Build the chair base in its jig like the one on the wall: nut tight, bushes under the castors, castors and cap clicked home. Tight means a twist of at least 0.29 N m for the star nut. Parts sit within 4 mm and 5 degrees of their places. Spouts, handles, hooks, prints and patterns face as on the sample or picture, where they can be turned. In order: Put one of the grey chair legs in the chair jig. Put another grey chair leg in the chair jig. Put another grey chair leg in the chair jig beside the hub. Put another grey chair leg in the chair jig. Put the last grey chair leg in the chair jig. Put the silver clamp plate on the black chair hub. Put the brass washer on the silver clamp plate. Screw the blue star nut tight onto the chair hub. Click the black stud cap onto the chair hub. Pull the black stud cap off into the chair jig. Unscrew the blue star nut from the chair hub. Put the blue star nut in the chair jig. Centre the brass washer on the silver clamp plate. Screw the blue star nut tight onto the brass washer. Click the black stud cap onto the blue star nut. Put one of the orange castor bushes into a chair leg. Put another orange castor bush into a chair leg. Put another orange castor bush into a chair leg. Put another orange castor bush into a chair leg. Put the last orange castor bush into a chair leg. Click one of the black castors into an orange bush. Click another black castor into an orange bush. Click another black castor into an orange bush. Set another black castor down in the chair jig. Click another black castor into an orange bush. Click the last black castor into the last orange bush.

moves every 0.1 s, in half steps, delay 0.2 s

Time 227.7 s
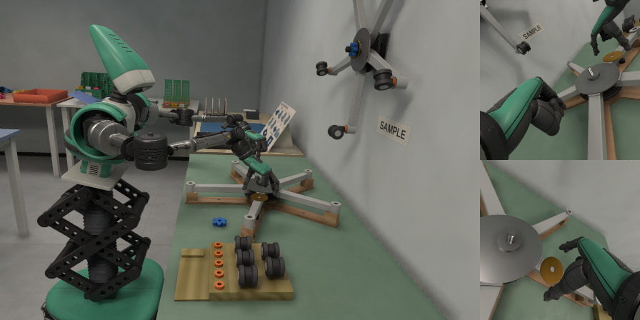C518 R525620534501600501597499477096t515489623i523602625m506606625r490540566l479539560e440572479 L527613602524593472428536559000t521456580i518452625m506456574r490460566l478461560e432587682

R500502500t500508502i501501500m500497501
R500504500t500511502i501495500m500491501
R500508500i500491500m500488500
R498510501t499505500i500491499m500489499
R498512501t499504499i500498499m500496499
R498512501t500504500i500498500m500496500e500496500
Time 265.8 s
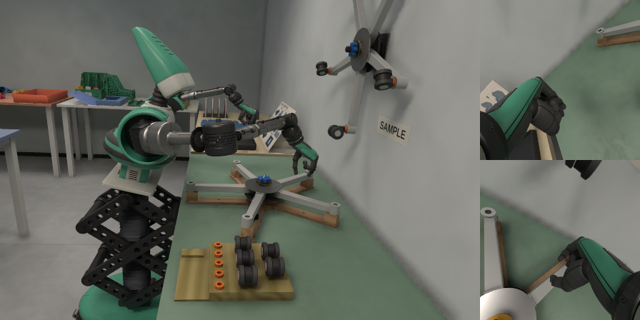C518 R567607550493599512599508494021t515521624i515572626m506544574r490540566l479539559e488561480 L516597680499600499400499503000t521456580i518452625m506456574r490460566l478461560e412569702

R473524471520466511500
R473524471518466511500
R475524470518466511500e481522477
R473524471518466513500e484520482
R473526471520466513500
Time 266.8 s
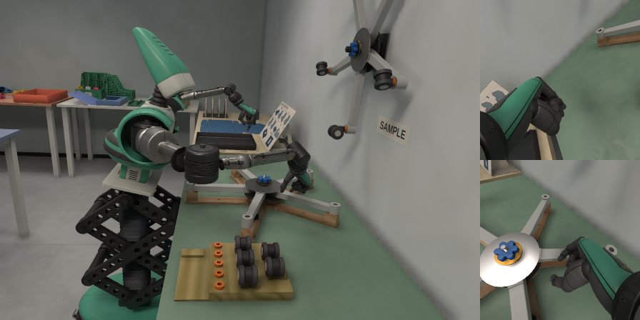C518 R551621535459586531580517558020t515522624i515571626m506544574r490540566l479539559e478576466 L516597680499600499400499503000t521456580i518452625m506456574r490460566l478461560e412569702

R471528473520466511500
R471526473520466511500
R471526473518466511500
R471526473518466511500
R469528472518468511500
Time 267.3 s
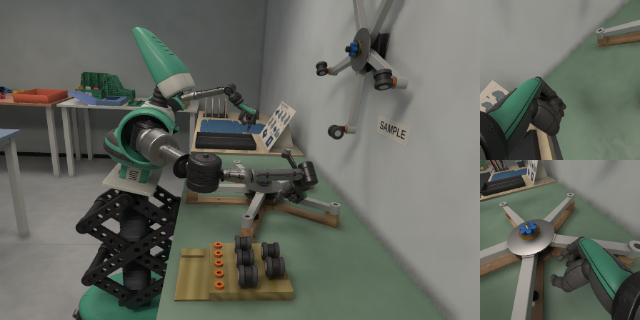C518 R543627528443576530557512581020t515522624i515571626m506544574r490540566l479539559e479583468 L516597680499600499400499503000t521456580i518452625m506456574r490460566l478461560e413569702

R472526475515470510500
R477522478513474509500e517512528
R483514486510482507500
R489508491506490505500
R494506495502494501500
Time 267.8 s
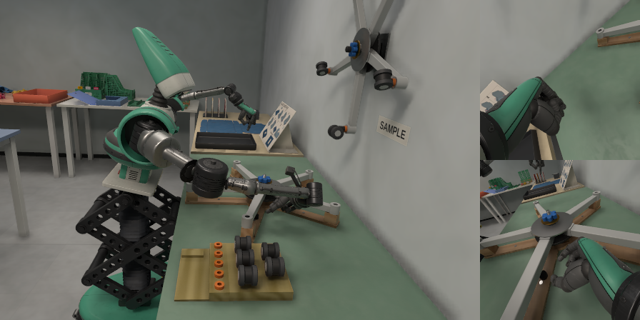C518 R535634521429567523533503594020t515522624i515571626m506544574r490540566l479539559e483588475 L516597680499600499400499503000t521456580i518452625m506456574r490460566l478461560e412569702

hold
hold
hold
hold
R490504501
R482510503
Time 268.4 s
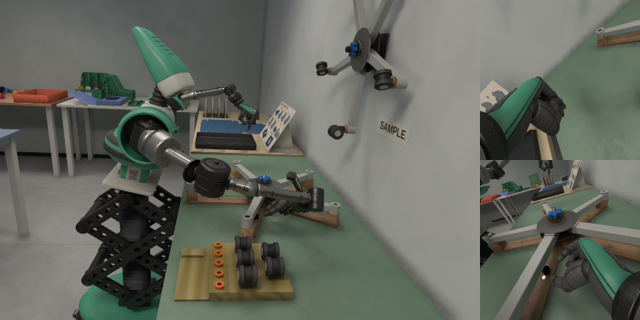C518 R534635520427565521528500596020t515522624i515571626m506544574r490540566l479539559e485589477 L516597680499600499400499503000t521456580i518452625m506456574r490460566l478461560e412569702

R473518506
R469522507
R467522508
R471520507
R476516505
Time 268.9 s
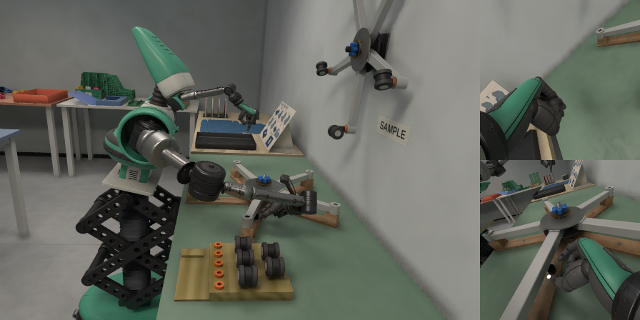C518 R528639521427565521528500596020t515522624i515571626m506544574r490540566l479539559e481590473 L516597680499600499400499503000t521456580i518452625m506456574r490460566l478461560e412569702

R485512505
R492506500
R498502501
hold
hold
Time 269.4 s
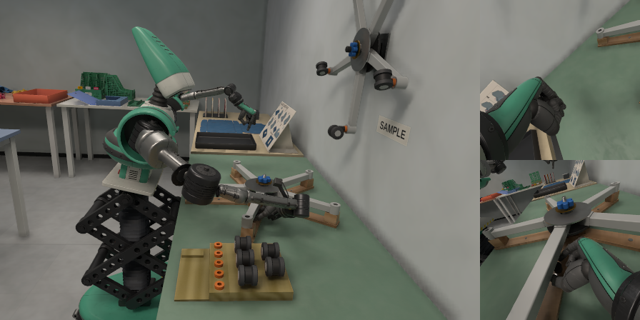C518 R524642522427565521528500596020t515522624i515571626m506544574r490540566l479539559e477591469 L516597680499600499400499503000t521456580i518452625m506456574r490460566l478461560e412569702

hold
Rt500504501i500494500
hold
Rt500505500i500494500
Rt499507500i500494500
Ri500494500
Rt499505500i500493500
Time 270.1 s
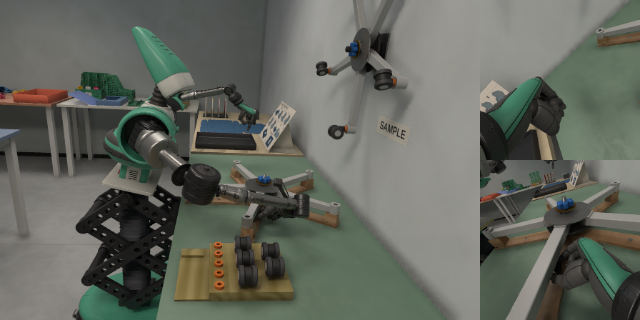C518 R524642522427565521528500596014t516526625i515565626m506544574r490540566l479539559e478591469 L516597680499600499400499503000t521456580i518452625m506456574r490460566l478461560e412569702

Rt499503499i500496499
Rt499507497i501492497m500500499r500500499l500500499
Rt500512497i502488496m500500497r500500497l500500497
Rt500514496i502488496l501500497
Rt500512497i502490497m500500497r500500497
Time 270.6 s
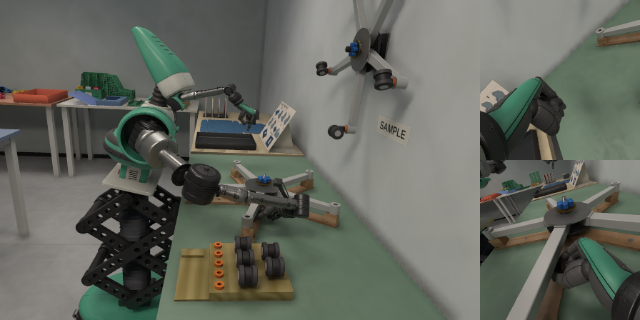C518 R524642522427565521528500596009t516529625i515561626m506544574r490540565l479539559e478592469 L516597680499600499400499503000t521456580i518452625m506456574r490460566l478461560e412569702

Rt500512496i502489496m500500497r500500497l501501498
Rt500510497i502490497m500500497l500500498
Rt500507498i501494498m500500497r500500497l500500498
Rt499505499i500495499m500500497r500501498l500500498
Rt500506499l500501499
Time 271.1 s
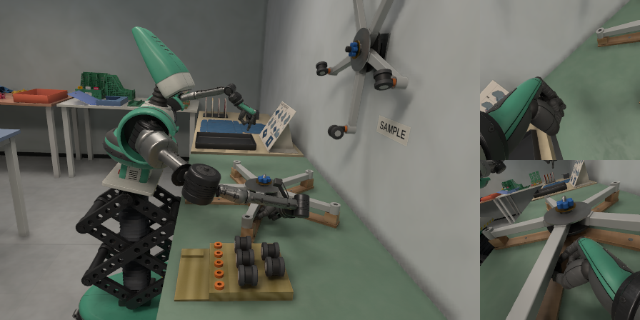C518 R524642522427565521528500596008t516529624i516561626m507544569r491540561l479540555e478592469 L516597680499600499400499503000t521456580i518452625m506456574r490460566l478461560e412569702

R506496498r499502499
R515488495i501494498r499501500
R527478492
R536470489
R537470491
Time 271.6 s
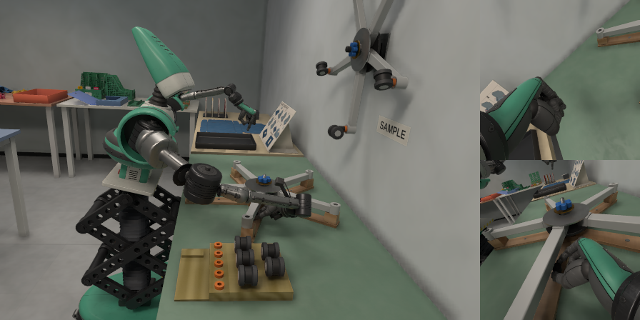C518 R526640521427565521528500596008t516529625i516561626m507544566r490541559l479540554e478591470 L516597680499600499400499503000t521456580i518452625m506456574r490460566l478461560e412569702

R529476493
R518484497
hold
R501498498
hold
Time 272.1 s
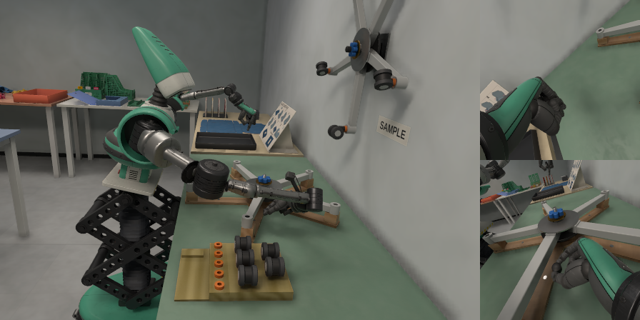C518 R533635520427565521528500596008t516529625i516561626m507544566r490541559l479541554e484590476 L516597680499600499400499503000t521456580i518452625m506456574r490460566l478461560e412569702

hold
hold
R499484504e501486496
R500464513498502501500
R501444537498508501500
R499434567498512501500
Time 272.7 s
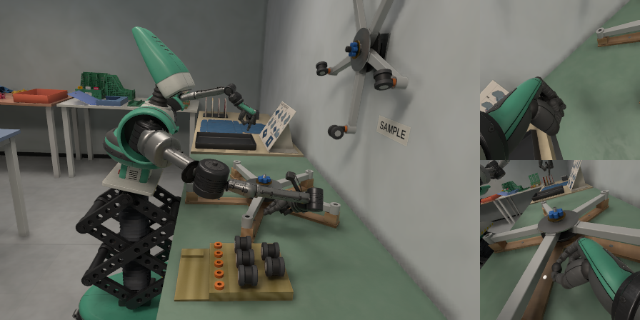C518 R533634520427565521528500596008t516529625i516561626m507544566r490541559l479541554e484589476 L516597680499600499400499503000t521456580i518452625m506456574r490460566l478461560e412569702

R497434590498516501500
R498442601498518501500
R497450605501520502500t501508498e504484501
R498454607501520502500t501509498i501492498r500501499e508482506
R498462599498520501500t501510497i501491497m500501498r500501498l500501499
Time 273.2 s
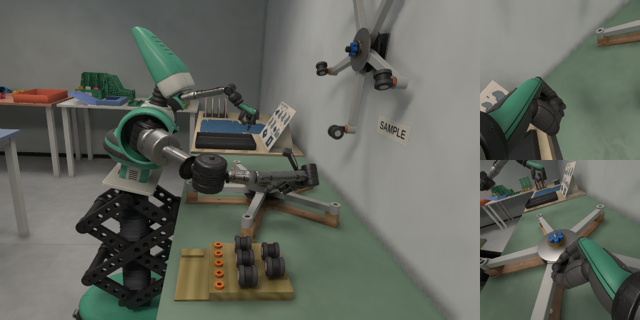C518 R533619537429565527538502593008t516529625i516561626m507544566r490541559l479541554e483584473 L516597680499600499400499503000t521456580i518452625m506456574r490460566l478461560e412569702

R498472584498516501500t501511497i501490497l500501498
R498490557500512500500t501512497i501489497m500501498r500501498
R499504532t501510497m500500498
R499508511t501509498i501491497l500500499
R499502502500502500500t501505499i501494498m500499500
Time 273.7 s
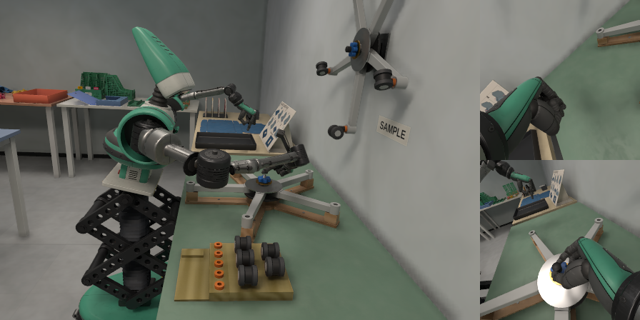C518 R533611560433565536550504586008t516530624i515561626m507545564r490542557l478541552e485582475 L516597680499600499400499503000t521456580i518452625m506456574r490460566l478461560e412569702

R500500500m500499502r500499501l501500501
Rr500499502l501499502
Rm500500502
hold
hold
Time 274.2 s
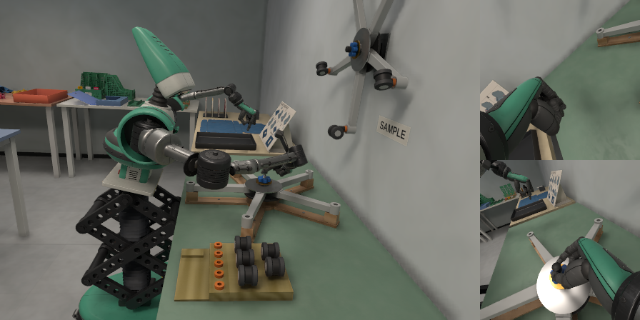C518 R533612562434565538552503586008t516529624i515561625m507544565r490542558l478541552e485582476 L516597680499600499400499503000t521456580i518452625m506456574r490460566l478461560e412569702

R500500500499500498500
hold
R498502499501500496500
hold
R500508500
R500512500
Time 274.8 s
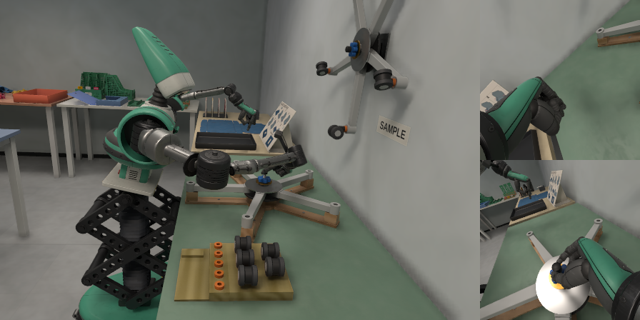C518 R533612562435566538552502586008t516529624i515561625m507544566r490542558l479541553e485582475 L516597680499600499400499503000t521456580i518452625m506456574r490460566l478461560e412569702

R500516500
R500514500
hold
hold
hold
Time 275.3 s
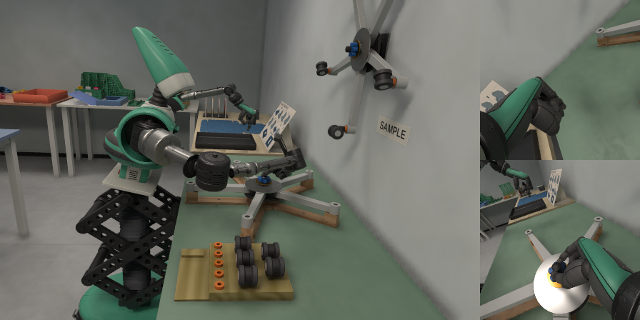C518 R533615562435566538552502586008t516529624i515562625m507544566r490542558l479541553e485584475 L516597680499600499400499503000t521456580i518452625m506456574r490460566l478461560e412569702

Rt500503499i501497499
Rt501500500i500499500
Rt500499500i500501500
Rt500498500i499502500
Rt500498500i500502500
Rt500497500i500503500
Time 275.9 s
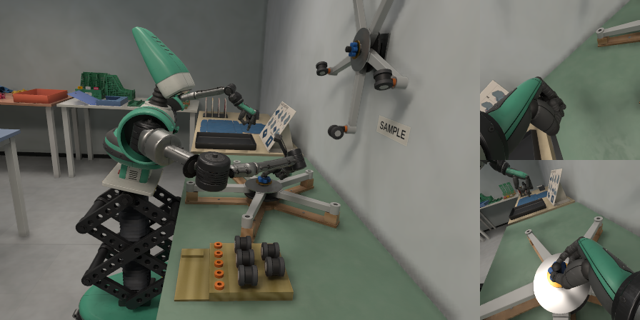C518 R533616562435566538552502586010t517529625i516562626m507544566r490542558l479541553e485584475 L516597680499600499400499503000t521456580i518452625m506456574r490460566l478461560e412569702

Rt499495500i500507500m500500502r500500502l500500502
Rt499497500m500501504l500499504
hold
Rt499500500m499499505r500500502l501499504
hold
